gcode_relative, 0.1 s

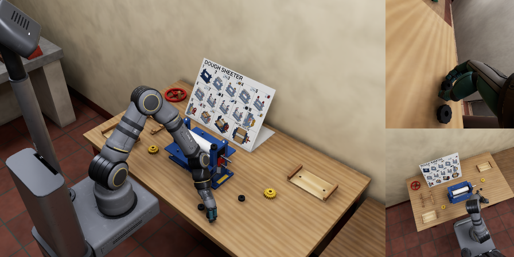R 318 -216 815, 0 0 -100, -49 -87 0, 31, tips 12 17 105, 17 60 105, 3 61 105. Base. Camera -374 -855 2015, 54 56 -64, 70 -71 -3

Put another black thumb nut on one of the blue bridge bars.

G91 G1 X-1.1 Y1.0 Z0.4 A0.0 B0.0 C0.0 S22.7
M100 (thumb) 0.0 2.0 0.1
M100 (index) 0.0 -1.8 0.0
M100 (middle) 0.0 -1.7 0.0
